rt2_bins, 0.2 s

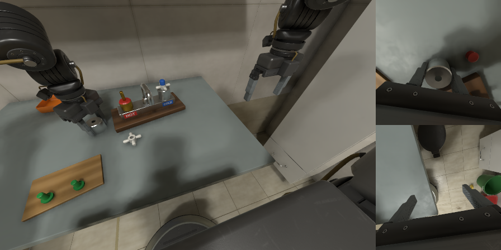R 399 -376 118, 0 0 -100, 0 -100 0, 110. L 528 191 15, 0 -1 -100, 83 -55 1, 51. Base. Head -18 45. Camera 127 -25 343, 67 -22 -71, -31 -95 0

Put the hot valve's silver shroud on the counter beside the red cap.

0 128 128 128 128 128 128 0 128 128 127 128 128 128 98 128 128 128 128 128
